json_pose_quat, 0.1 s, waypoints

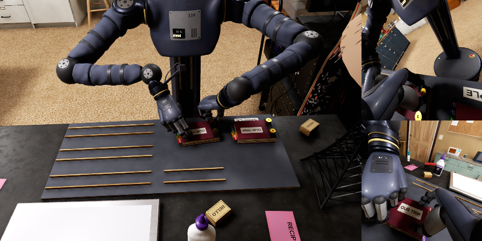R 482 -14 813, 3 43 -90, 99 13 9, 47, tips 16 16 125, 23 78 125, 6 78 125, -10 40 66, -22 40 59. L 443 81 813, 0 0 -100, 72 69 0, 11, tips 14 -34 124, 24 -61 125, 6 -60 125, -11 -43 56, -22 -42 51. Base. Camera 1180 -25 1491, -74 -1 -68, 2 100 -4
{"right": {"position": [0.482, -0.014, 0.813], "rotation": [0.135, -0.634, -0.740, -0.178], "gripper": 0.047, "thumb": [0.016, 0.016, 0.125], "index": [0.023, 0.078, 0.125], "middle": [0.006, 0.078, 0.125], "ring": [-0.010, 0.040, 0.066], "little": [-0.022, 0.040, 0.059]}, "left": {"position": [0.443, 0.081, 0.813], "rotation": [0.001, -0.393, -0.919, 0.000], "gripper": 0.011, "thumb": [0.014, -0.034, 0.124], "index": [0.024, -0.061, 0.125], "middle": [0.006, -0.060, 0.125], "ring": [-0.011, -0.043, 0.056], "little": [-0.022, -0.042, 0.051]}, "base": [0.000, 0.000, 0.000]}

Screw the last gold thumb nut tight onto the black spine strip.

{"right": {"position": [0.482, -0.014, 0.802], "rotation": [0.129, -0.636, -0.740, -0.178], "gripper": 0.050, "thumb": [0.008, 0.012, 0.125], "index": [0.024, 0.078, 0.125], "little": [-0.021, 0.040, 0.059]}, "left": {"position": [0.444, 0.082, 0.812], "rotation": [0.000, -0.355, -0.935, -0.002], "gripper": 0.012, "thumb": [0.014, -0.033, 0.124], "index": [0.024, -0.062, 0.125], "middle": [0.006, -0.061, 0.125], "ring": [-0.010, -0.042, 0.056], "little": [-0.021, -0.041, 0.052]}, "base": [0.000, 0.000, 0.001]}
